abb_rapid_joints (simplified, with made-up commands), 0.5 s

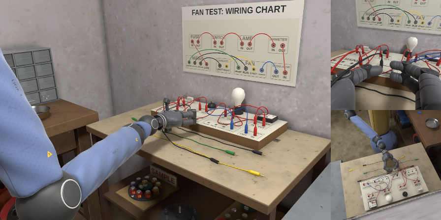R joints 4 21 -24 93 19 -13 108, 890 -256 78, 99 2 -13, 2 -100 4, 16, tips 0 -19 158, 15 18 160, -15 20 161. Torso joints 920. Base. Camera -93 -909 496, 75 58 -32, 60 -80 -4
MoveAbsJ [3.9,21.4,-24.3,93.0,19.5,-13.0,108.3], v10, fine, tool0;
g_MoveTo 15.9;
Set_thumb [0.0,-19.2,158.3];
Set_index [15.2,18.1,160.3];
Set_middle [-15.2,20.3,161.4];
Set_torso [919.8];
Set_base [0.0,0.0,0.0];

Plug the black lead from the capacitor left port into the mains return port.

MoveAbsJ [-1.7,33.9,-18.1,104.2,3.9,-16.9,121.4], v200, fine, tool0;
g_MoveTo 27.8;
Set_thumb [0.0,-26.2,159.3];
Set_index [15.2,24.1,160.3];
Set_middle [-15.2,24.8,160.5];
